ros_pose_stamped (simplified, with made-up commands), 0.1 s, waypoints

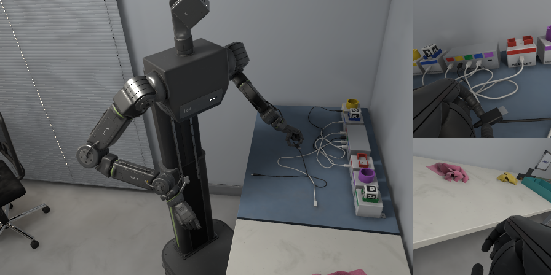R 314 -196 106, 6 34 -94, 98 -17 0, 10, tips 14 23 91, 14 56 92, 5 37 62, -8 34 55, -18 33 50. L 206 446 81, 42 -13 -90, -30 -95 0, 6, tips 16 -26 91, 15 -50 92, 6 -38 52, -9 -36 47, -18 -35 43. Base. Camera 1139 -626 1152, -69 43 -58, 58 81 -9
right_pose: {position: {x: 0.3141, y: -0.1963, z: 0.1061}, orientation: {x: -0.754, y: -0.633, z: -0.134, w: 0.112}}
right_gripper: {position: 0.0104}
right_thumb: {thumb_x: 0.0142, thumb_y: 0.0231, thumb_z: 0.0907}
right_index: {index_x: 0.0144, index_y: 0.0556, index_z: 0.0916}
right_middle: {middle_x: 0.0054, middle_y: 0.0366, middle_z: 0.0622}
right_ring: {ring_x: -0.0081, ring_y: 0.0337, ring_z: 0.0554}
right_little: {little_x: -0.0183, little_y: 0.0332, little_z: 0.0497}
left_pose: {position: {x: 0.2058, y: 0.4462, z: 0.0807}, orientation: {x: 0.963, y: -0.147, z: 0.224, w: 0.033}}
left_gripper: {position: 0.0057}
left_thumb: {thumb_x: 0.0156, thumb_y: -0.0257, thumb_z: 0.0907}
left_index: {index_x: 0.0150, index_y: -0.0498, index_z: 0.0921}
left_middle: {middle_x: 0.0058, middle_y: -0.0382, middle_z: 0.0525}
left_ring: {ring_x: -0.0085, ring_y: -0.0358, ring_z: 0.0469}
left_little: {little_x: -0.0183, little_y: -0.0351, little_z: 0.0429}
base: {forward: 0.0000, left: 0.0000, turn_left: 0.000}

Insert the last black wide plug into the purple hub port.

right_pose: {position: {x: 0.3146, y: -0.1961, z: 0.1062}, orientation: {x: -0.754, y: -0.633, z: -0.133, w: 0.113}}
right_gripper: {position: 0.0105}
right_thumb: {thumb_x: 0.0143, thumb_y: 0.0232, thumb_z: 0.0914}
right_index: {index_x: 0.0137, index_y: 0.0567, index_z: 0.0917}
right_middle: {middle_x: 0.0054, middle_y: 0.0367, middle_z: 0.0624}
right_ring: {ring_x: -0.0083, ring_y: 0.0340, ring_z: 0.0547}
right_little: {little_x: -0.0181, little_y: 0.0332, little_z: 0.0494}
left_pose: {position: {x: 0.2267, y: 0.4927, z: 0.0807}, orientation: {x: 0.974, y: 0.031, z: 0.222, w: -0.011}}
left_gripper: {position: 0.0000}
left_thumb: {thumb_x: 0.0155, thumb_y: -0.0347, thumb_z: 0.0865}
left_index: {index_x: 0.0164, index_y: -0.0399, index_z: 0.0860}
left_middle: {middle_x: 0.0058, middle_y: -0.0383, middle_z: 0.0524}
left_ring: {ring_x: -0.0090, ring_y: -0.0353, ring_z: 0.0472}
left_little: {little_x: -0.0177, little_y: -0.0347, little_z: 0.0425}
base: {forward: 0.0001, left: -0.0001, turn_left: 0.000}
